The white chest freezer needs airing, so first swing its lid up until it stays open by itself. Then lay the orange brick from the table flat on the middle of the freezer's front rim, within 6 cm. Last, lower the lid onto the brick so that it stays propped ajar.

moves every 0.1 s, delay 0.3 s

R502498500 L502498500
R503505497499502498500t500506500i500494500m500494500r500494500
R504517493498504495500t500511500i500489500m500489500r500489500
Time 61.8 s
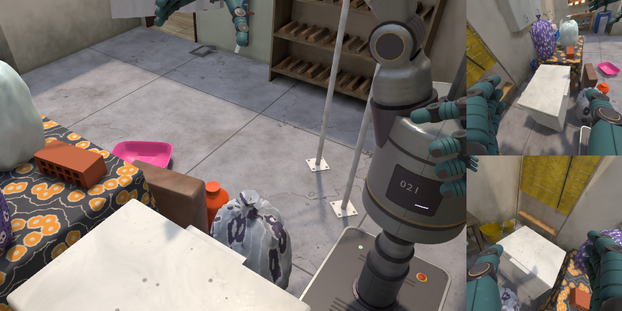C540 R483603512477538410405469511202t500381732i537616735m500616735r463616735e579505540 L594607385411544513525522594201t500620732i537383734m500383734r463383734e740502431

R506528488497507491500t500511500i500489500m500489500r500489500 L502499501
R507536485496509489500t500509499i500489499m500489499r500489499
R508540484496510487500t500507499i500489499m500489499r500489499
R509542483496511486500t500506500i500489500m500489500r500489500
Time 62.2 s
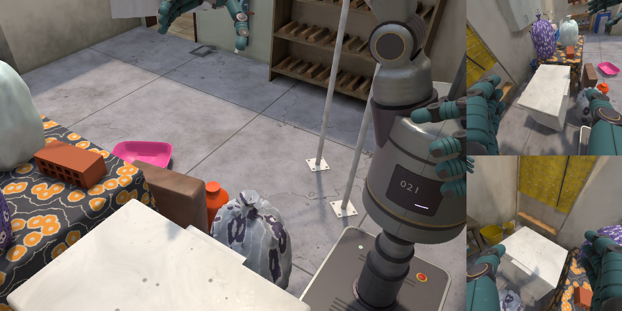C540 R484612508475537411404479519184t500392732i537604735m500604735r463604735e578506541 L594607385411545513525522594201t500620732i537383734m500383734r463383734e740502431

R509543482497511486500t500507500i500488500m500488500r500488500
R508544482497511486500t500507500i500487500m500487500r500487500
R508544482497511486500t500508500i500488500m500488500r500488500
R508544482497511486500t500509499i500488500m500488500r500488500
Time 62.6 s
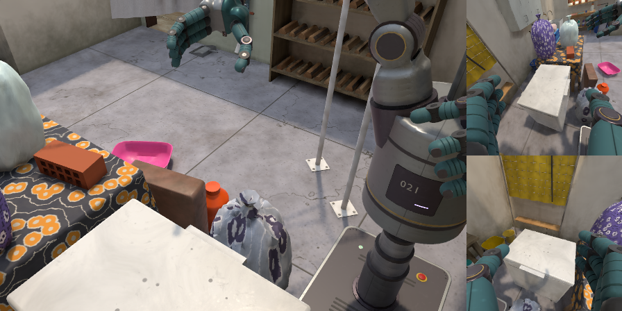C540 R486629501469536412405498533165t500399732i537592735m500592735r463592735e573509544 L594607385411545513525522594201t500620732i537383734m500383734r463383734e740502431

R509544482497511486500t500509499i500487500m500487500r500487500
R509543482497510486500t500510500i500488500m500488500r500488500
R508543482497511486500t500511500i500488500m500488500r500488500e479518511
R508543482497511485500t500512500i500488500m500488500r500488500e478520512
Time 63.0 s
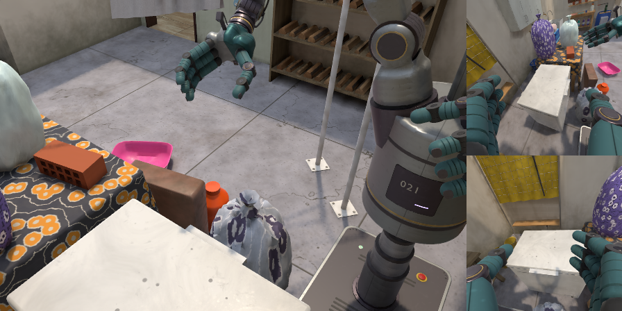C540 R488649493463537415414520546138t500409732i537576734m500576734r463576734e563516548 L594607385411545513525522594201t500620732i537383734m500383734r463383734e740502431

R508544482497511485500t500512500i500495500m500495500r500495500
R508543482497511486500t500512500i500495500m500495500r500495500
R508543481498511486500t500511500i500496500m500496500r500496500
R508543482498511485500t500512500
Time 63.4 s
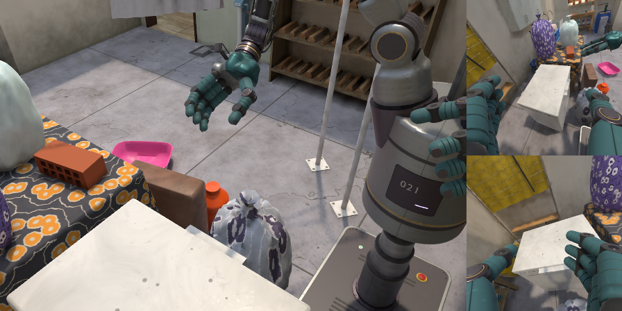C540 R490668485458539418429542556113t500422732i537562734m500562734r463562734e552526554 L594607385411545513525522594201t500620732i537383734m500383734r463383734e740502431

R508543482497511485500t500501500i500499500m500499500r500499500
R507543482497511486500t500506500i500495500m500495500r500495500
R507544482497511486500t500503500i500499500m500499500r500499500e471539504
R507544482497511486500t500505500e472540503
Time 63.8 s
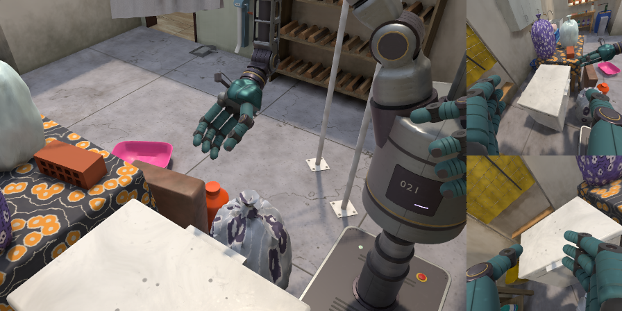C540 R493688477454543422449559563098t500433732i537559734m500559734r463559734e539540557 L594607385411545513525522594201t500620732i537383734m500383734r463383734e740502431

R507543483497511486500t500505500i500499500m500499500r500499500e473541499
R506544483497511486500t500503500i500501500m500501500r500501500e473542495
R505545483497511485500e476544495
R504546484497511485500e478545494
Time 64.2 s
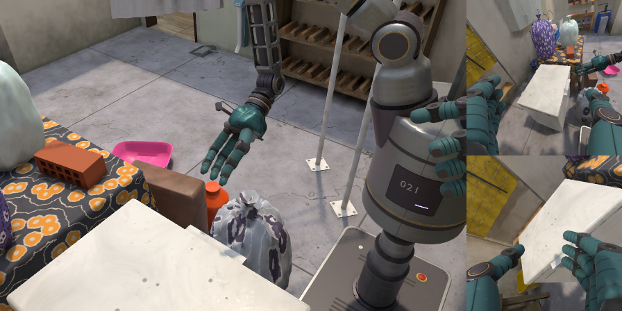C540 R495708469452547426473572564092t500437732i537558734m500558734r463558734e526559559 L594607385411545513525522594201t500620732i537383734m500383734r463383734e740502431

R503547486497511486500i500501500m500501500r500501500e479544493
R501548487497511486500e482547493
R499548488497511486500e485546493
R499547490498510487500e488543493
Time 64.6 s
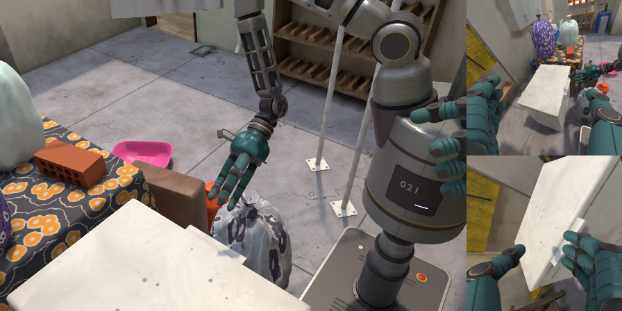C540 R496729462451553430499579561091t500438732i537558734m500558734r463558734e516580558 L594607385411545513525522594201t500620732i537383734m500383734r463383734e740502431

R499543493498509488500e490537491
R497538495498508489500e493531493
R497531496499507491500e495525494
R498525497500506493500e497521496
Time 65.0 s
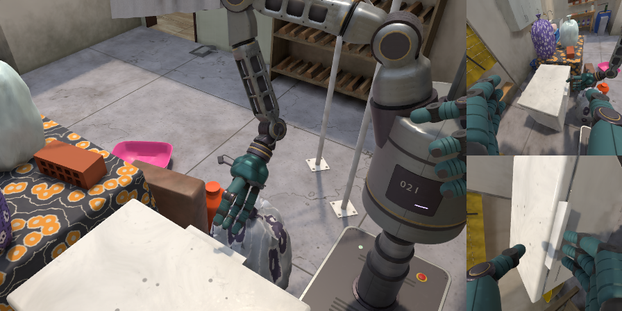C540 R495750457452558434523581554092t500438732i537558734m500558734r463558734e511600557 L594607385412545513525522594201t500620732i537383734m500383734r463383734e740502431

R499515499500504496500e497512495
R500505500e498505496
Re499499498
hold
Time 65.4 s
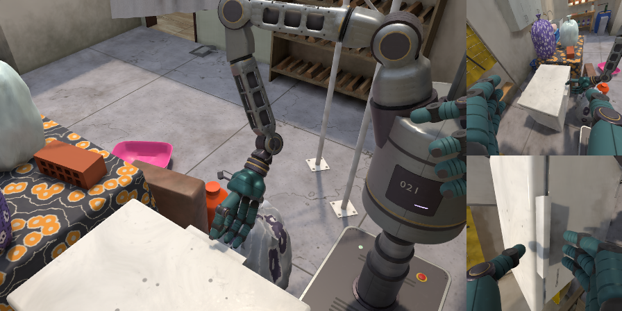C540 R494763456453561436536579549092t500439732i537558734m500558734r463558734e510611556 L594607385412545513525522594201t500620732i537383734m500383734r463383734e740503431

hold
hold
hold
R502497501
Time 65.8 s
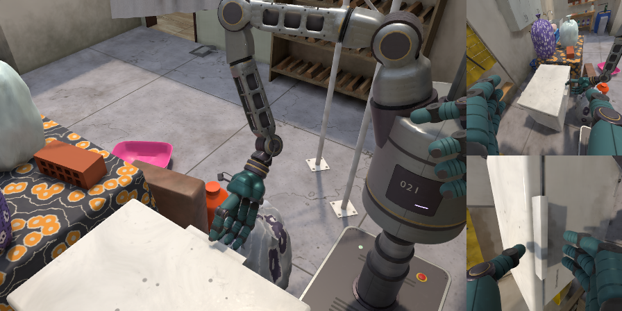C540 R494763456453561436536579549092t500439732i537558734m500558734r463558734e510610556 L594607385411545513525522594201t500620732i537383734m500383734r463383734e740502431

R502496501
hold
hold
hold
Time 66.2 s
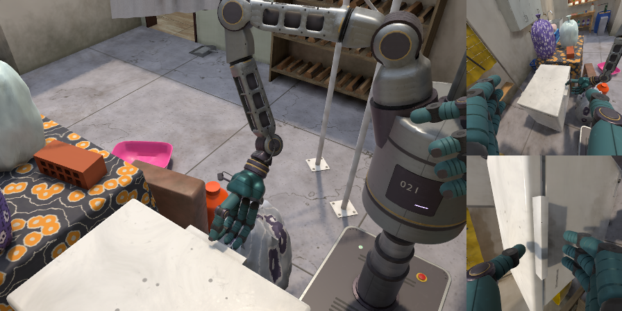C540 R494762456453561436536579549092t500439732i537558734m500558734r463558734e510610556 L594607385411545513525522594201t500620732i537383734m500383734r463383734e740502431

R495499491
R489500483500500499500
R487501480
R489500483
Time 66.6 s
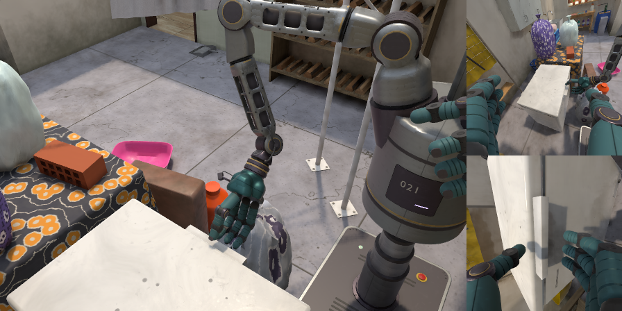C540 R493762455453561436536579549092t500439732i537558734m500558734r463558734e510610555 L594607385411545513525522594201t500620732i537383734m500383734r463383734e740502431

R491497486
R492493489e497495491
R495488492e498491493
R498484495e499486495
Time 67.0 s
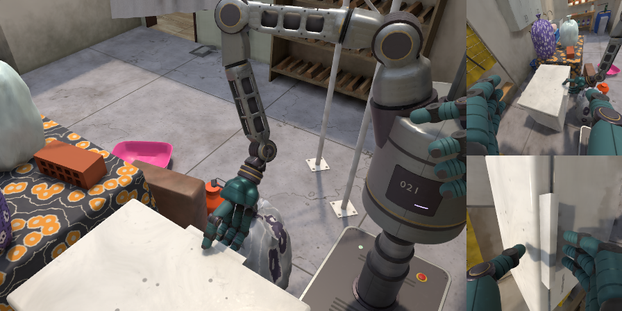C540 R488763447454562436537579549092t500439732i537558734m500558734r463558734e507610549 L594607385411545513525522594201t500620732i537383734m500383734r463383734e740502431

R500481498501500500500e501484499
R500481499e501483499
R500477500
R501475500501500500500i500494500m500494500r500494500
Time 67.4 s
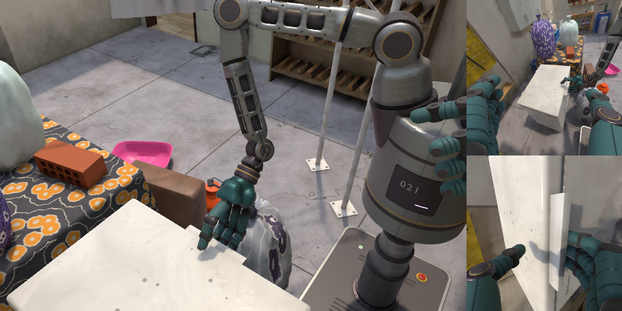C540 R486758444454562437537578550095t500439732i537561735m500562735r463562735e507605547 L594607385412545513525522594201t500620732i537383734m500383734r463383734e740502431

R500472499502500499500i500493499m500492499r500492499
R499470498i500492499m500492499r500491499
R498465497502500498500i500492499m500492499r500492499e506460493
R497460495503500498500m500493499r500492499e509454492
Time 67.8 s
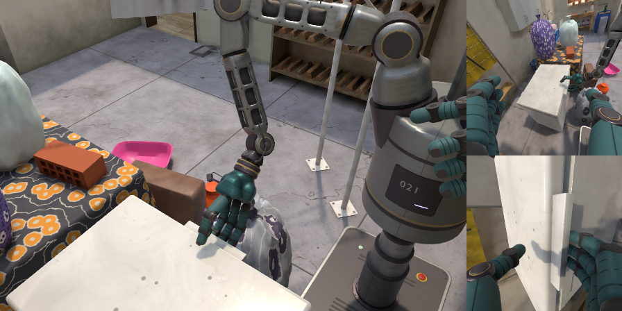C540 R486750444454562437537578550096t500439732i537562735m500563735r463563735e508596546 L594607385411545513525522594201t500620732i537383734m500383734r463383734e740502431

R495452492
R494446490503499499500m500494499
R492443487503499499500
R490443485503499498500m500494500
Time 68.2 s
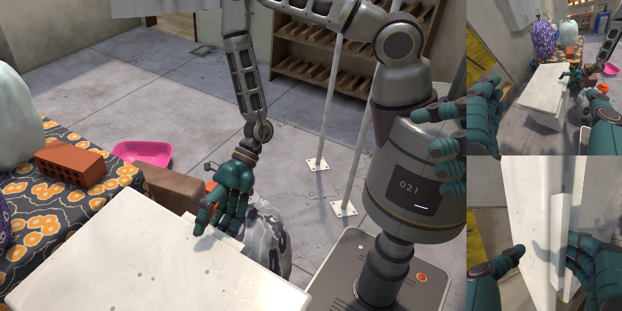C540 R484735442455565439539576552093t500439732i537559735m500559734r463560734e511578543 L594607385412545513525522594201t500620732i537383734m500383734r463383734e740502431

R488444484503500498500m500495500r500494500e527439475
R487445482503500499500e530440466
R485446480503500499500e533443462
R484447478503500499500e535449464
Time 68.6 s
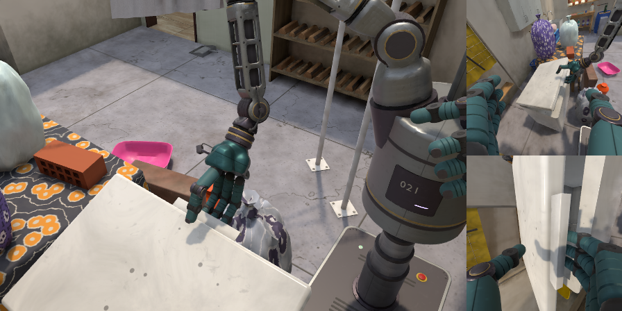C540 R480713436457568441541573555091t500439732i537558734m500558735r463558734e521552535 L594607385411545513525522594201t500620732i537383734m500383734r463383734e740502431

R482447476503500499500r500496500e535456468
R480449475503500499500m500497500r500496499e533463472
R479450473503500499500i500498500e529471477
R478452472503501499500r500497499e523478482
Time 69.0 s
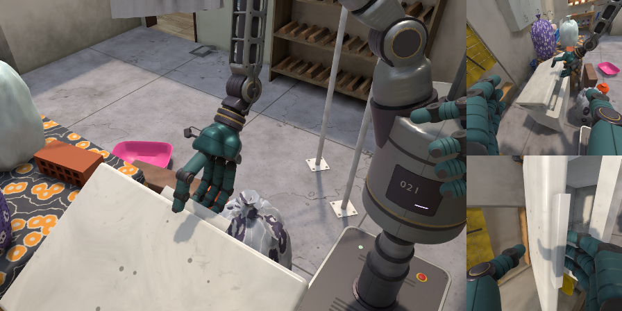C540 R474692427459571443543570557091t500439732i537557734m500557735r463557735e535531521 L594607385411545513525522594201t500620732i537383734m500383734r463383734e740502431

R477453471503501499500e516486489
R476455469
R475456468502500500500i500498500m500498500
R474458467502500499500m500498499
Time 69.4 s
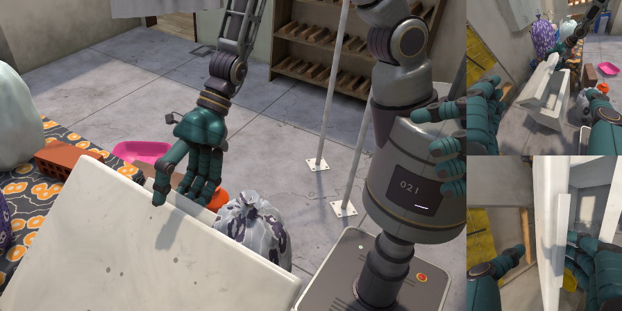C540 R465674416461575446545566560091t500439732i537558735m500558735r463558734e544521515 L594607385411545513525522594201t500620732i537383734m500383734r463383734e740502431

R473460465502500499500i500498500e488510498
R472462464501500500500r500497500
R472465463501500500500i500499499
R472467462501500500500
